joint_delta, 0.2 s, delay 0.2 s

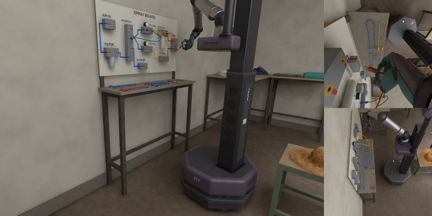R joints 13 56 -39 75 62 95 62, 563 -159 1094, 39 89 -25, -37 -9 -92, 0, tips 18 36 106, 19 53 107, 7 45 63, -10 42 56, -22 42 51. Torso joints 811. Base. Camera -670 1207 996, 71 -66 -25, -67 -74 2

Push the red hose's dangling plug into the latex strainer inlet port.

R515472497438476468373500t501509496i502492496m500500500r500500501l500500500
